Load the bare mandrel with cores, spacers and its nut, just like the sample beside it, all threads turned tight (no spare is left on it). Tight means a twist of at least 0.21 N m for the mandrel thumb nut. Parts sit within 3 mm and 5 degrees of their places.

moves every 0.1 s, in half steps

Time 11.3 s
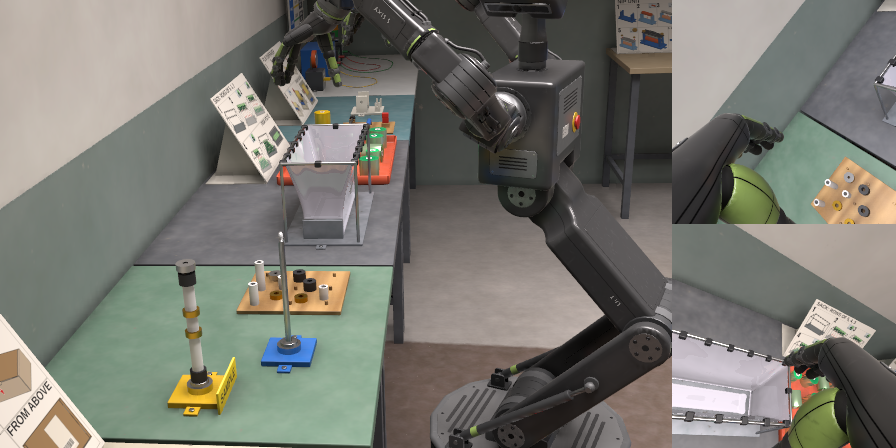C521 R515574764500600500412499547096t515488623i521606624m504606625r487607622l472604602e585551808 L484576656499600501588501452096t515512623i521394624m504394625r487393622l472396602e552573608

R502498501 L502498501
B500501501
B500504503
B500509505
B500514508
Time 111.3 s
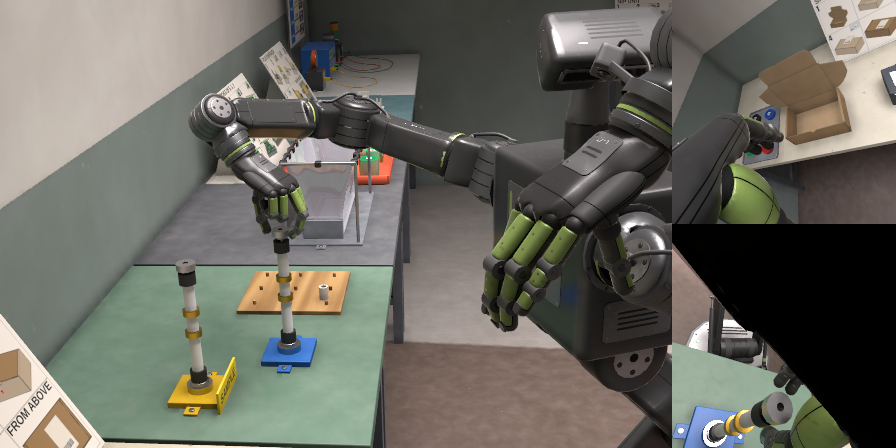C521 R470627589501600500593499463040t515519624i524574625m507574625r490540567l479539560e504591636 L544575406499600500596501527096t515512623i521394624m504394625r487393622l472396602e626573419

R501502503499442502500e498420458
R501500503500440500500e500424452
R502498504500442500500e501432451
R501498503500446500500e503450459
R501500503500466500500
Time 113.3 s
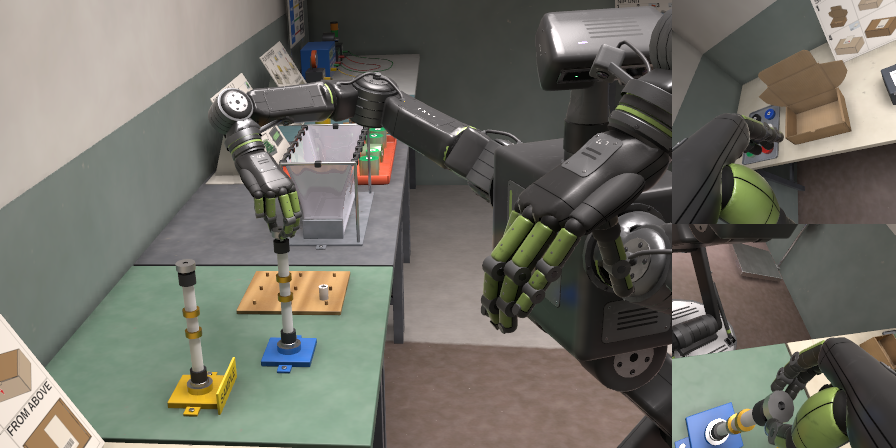C521 R470628589501600501552500415024t514527624i524566625m506566625r490540561l479540555e515587647 L544575406499600500596501527096t515512623i521394624m504394625r487393622l472396602e626573419

R501500503501610503500
R501500503502610501500t504517495i498491497r500501497l500501498
R501500503500606500500
R501500503502604501500t503515496i498491497m500491497l500501498
R499500502502600501500r499501499
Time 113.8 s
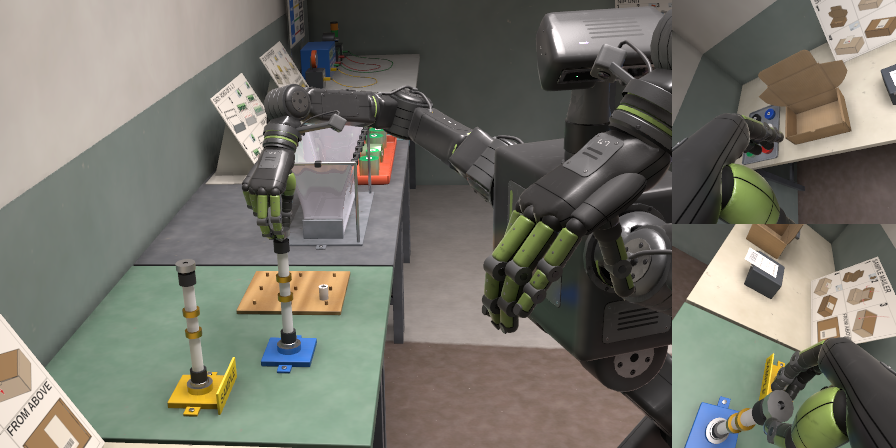C521 R470628589501600500465500406024t515528624i524566625m506567625r491540558l479540552e531597660 L544575406499600500596501527096t515512623i521394624m504394625r487393622l472396602e626573419

R499502502502600501500r499501499l500501499
R499502502502598501500
R499500502502598501500e489474491
R499500502503598499500t502516496r500501499
R499500502503592499500
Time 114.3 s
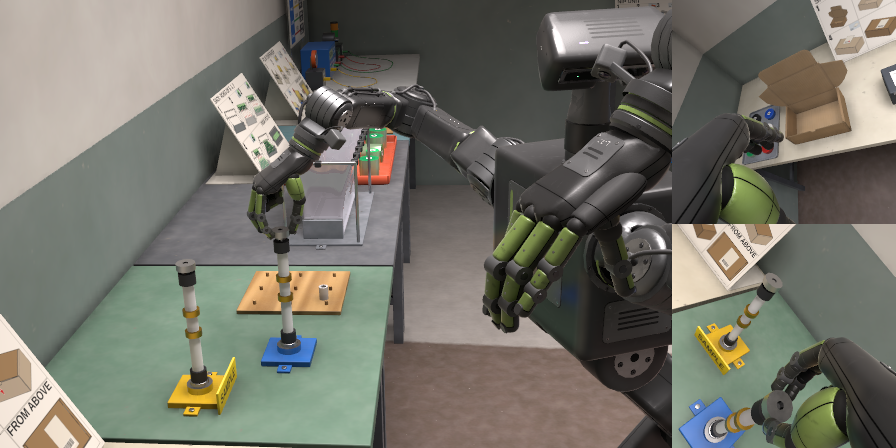C521 R470628589500600500402500480024t516527624i524566625m506566625r490541557l478542551e531594660 L544575406499600500596501527096t515512623i521394624m504394625r487393622l472396602e626573419

R499500502502578501500
R499500502500554500500
R499500502500526500500t500515496i499492498m500494498r500501499
Rt500511497i499494498m500496498
Ri499495499
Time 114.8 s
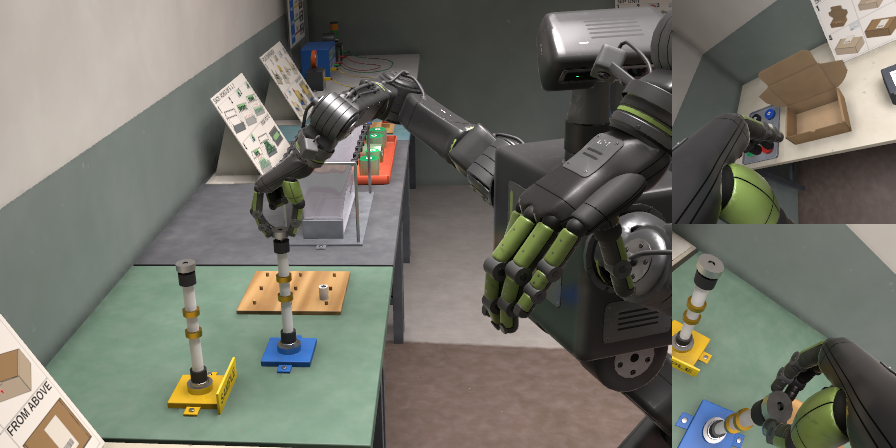C521 R470628589500600500402500522025t516526624i524566625m506566625r490543556l478542551e525587654 L544575406499600500596501527096t515512623i521394624m504394625r487393622l472396602e626573419

Rt500513497i499494499m500495498
R499500502500498500500t500508498i499496499m500497499
R499500502500490500500t500501500i500499500m500499500
R499500502498480499500t500498500i500502500m500502500
R499500502498466499500t500497500i500504500m500504500
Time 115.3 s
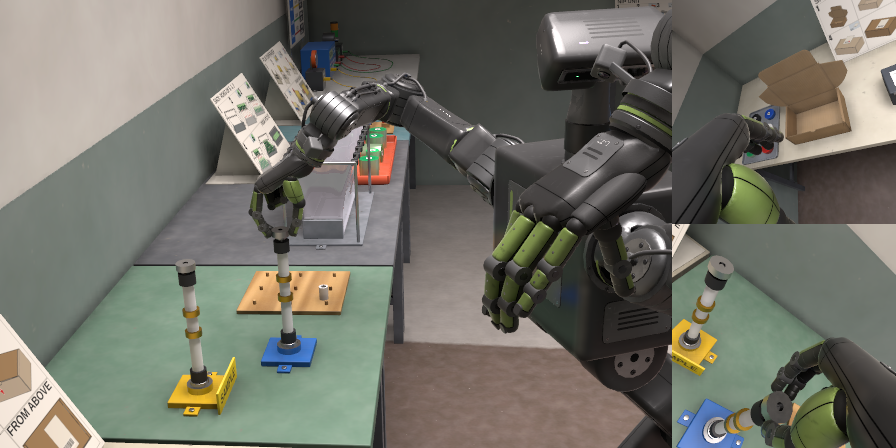C521 R470628589500600500401500511028t516524624i524567625m506567625r490543556l478542551e526588655 L544575406499600500596501527096t515512623i521394624m504394625r487393622l472396602e626573419

R501500503498450499500t499494500i500507500m500507500r500499501l500499501
R501500503500428500500m500507500r500499502l500499504
R500500500500412500500t499497500m500504500r500498506l500499503
R499500502497406501500r500499504l501499505
R499498502497406501500l501499504
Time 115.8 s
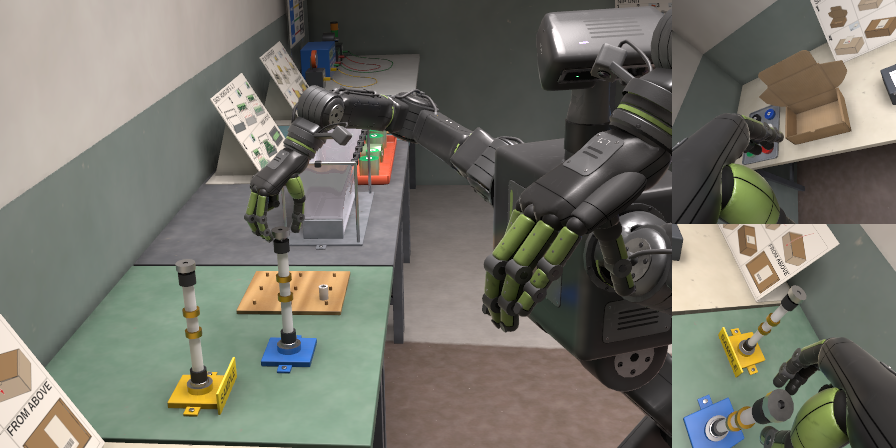C521 R470628589501600500419501442040t515519624i524574625m507574625r490541561l478540556e533599661 L544575406499600500596501527096t515512623i521394624m504394625r487393622l472396602e626573419

R499498502497404501500r500500502l501499504
R499498502497402501500
R500498500499400502500r500500502e468472480
R500500500500396500500r500500502l500500501
R500498500500394500500r500500502
